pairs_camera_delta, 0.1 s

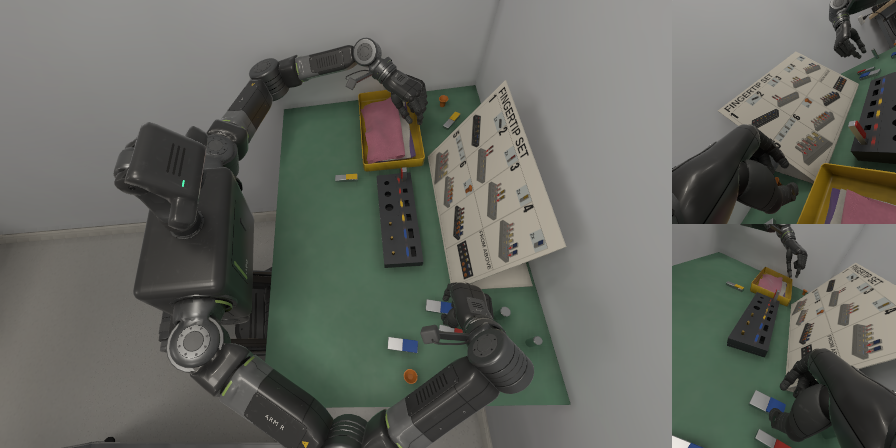R 242 183 714, -7 38 92, 20 -90 38, 15, tips 15 26 124, 15 68 125, 6 44 74, -10 40 66, -21 39 59. L 223 -297 928, 44 65 62, -58 -32 75, 11, tips 15 -28 125, 15 -65 126, 6 -43 74, -10 -40 66, -22 -39 59. Base. Camera 846, -14 -44 -89

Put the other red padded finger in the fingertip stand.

R: position x=+20 y=+27 z=-5 rotation rx=+0.4 ry=-4.4 rz=+3.2 grip=-1 thumb thumb_x=+0 thumb_y=+0 thumb_z=+0 index index_x=+0 index_y=+0 index_z=+0 middle middle_x=+0 middle_y=+0 middle_z=+0 ring ring_x=+0 ring_y=+0 ring_z=+0 little little_x=+0 little_y=+0 little_z=+0 | L: position x=+0 y=+0 z=+0 grip=+1 thumb thumb_x=+0 thumb_y=+1 thumb_z=+0 index index_x=+0 index_y=-1 index_z=+0 middle middle_x=+0 middle_y=+0 middle_z=+0 ring ring_x=+0 ring_y=+0 ring_z=+0 little little_x=+0 little_y=+0 little_z=+0 | base forward=+0 left=+0 turn_left=+0.0
